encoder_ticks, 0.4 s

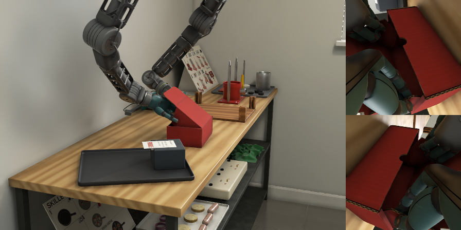R joints -20 28 -95 75 -113 -53 45, -50 -12 105, 85 15 -50, -21 98 -6, 0, tips 14 33 124, 21 46 124, 4 49 123, -13 48 122. L joints -40 12 -77 49 -104 -93 73, -128 147 102, 61 61 -51, -68 73 6, 1, tips 14 -33 124, 21 -48 124, 4 -50 125, -13 -59 121. Torso joints 746. Base. Camera 1115 -1362 589, -64 73 -25, 75 66 1
1816,2367,964,2898,765,1441,2561,0,14,33,124,21,46,124,4,49,123,-13,48,122,1595,2188,1173,2604,860,993,2880,1,14,-33,124,21,-48,124,4,-50,125,-13,-59,121,746,0,0,2048

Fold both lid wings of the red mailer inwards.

1816,2367,964,2897,766,1442,2561,0,16,44,121,20,42,122,4,49,123,-13,46,121,1592,2184,1172,2598,860,989,2882,9,14,-28,124,21,-54,124,4,-56,126,-13,-64,122,746,0,0,2048
